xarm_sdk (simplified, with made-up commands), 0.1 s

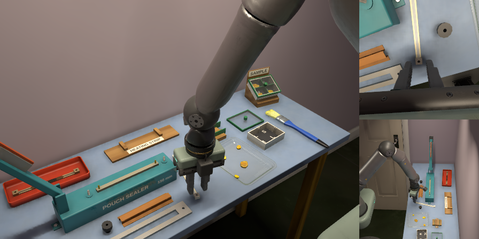R 434 212 37, 0 0 -100, -26 -97 0, 26. Camera -42 614 685, 66 -48 -58, -58 -81 1
arm.set_servo_cartesian([434.0, 211.9, 36.8, -179.9, 0.1, -14.9])
arm.set_gripper_position(198)

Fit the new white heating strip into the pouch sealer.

arm.set_servo_cartesian([434.9, 212.7, 21.8, -180.0, 1.2, -14.9])
